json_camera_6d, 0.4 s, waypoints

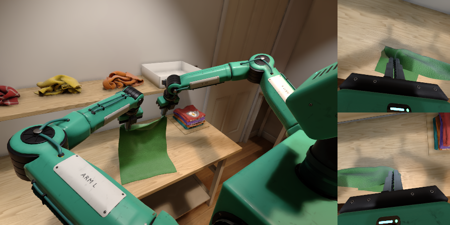R -29 1 938, -26 63 73, 82 -25 51, 3. L -203 68 839, -26 63 73, 83 -24 51, 4. Base. Camera 757, 7 -86 -51
{"right": {"position": [-0.029, 0.001, 0.938], "rotation": [-0.503, -0.734, 0.457, 0.824, -0.248, 0.509], "gripper": 0.003}, "left": {"position": [-0.203, 0.068, 0.839], "rotation": [-0.494, -0.739, 0.458, 0.828, -0.240, 0.507], "gripper": 0.004}, "base": [0.000, 0.000, 0.000]}

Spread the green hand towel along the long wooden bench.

{"right": {"position": [-0.029, 0.006, 0.938], "rotation": [-0.497, -0.735, 0.462, 0.829, -0.245, 0.503], "gripper": 0.000}, "left": {"position": [-0.204, 0.071, 0.841], "rotation": [-0.488, -0.740, 0.463, 0.833, -0.236, 0.500], "gripper": 0.000}, "base": [0.000, 0.000, 0.000]}
